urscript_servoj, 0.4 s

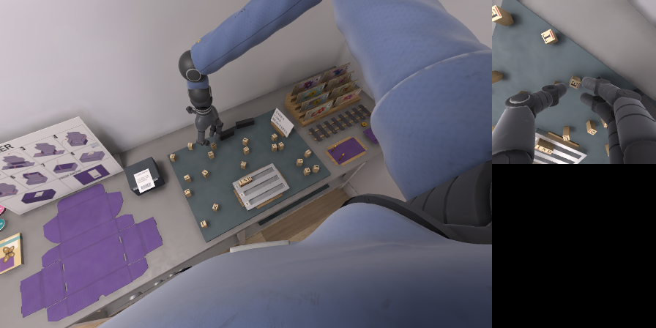R joints 92 20 -126 98 -55 -3 -143, 717 -68 93, 0 0 -100, 64 -77 0, 24, tips 0 -24 177, 15 22 178, -15 22 178. Torso joints 899. Head -19 60. Camera 122 -25 897, 46 -16 -87, -32 -95 0
servoj([1.6028, 0.3493, -2.1922, 1.7050, -0.9667, -0.0493, -2.5041])
rq_move(215)
set_thumb([0.000, -0.024, 0.177])
set_index([0.015, 0.022, 0.178])
set_middle([-0.015, 0.022, 0.178])
set_torso([0.899])
set_head([-0.3310, 1.0553])

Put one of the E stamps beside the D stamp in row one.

servoj([1.6004, 0.3431, -2.1954, 1.7003, -0.9638, -0.0540, -2.5162])
rq_move(216)
set_thumb([0.000, -0.023, 0.177])
set_head([-0.3315, 1.0525])
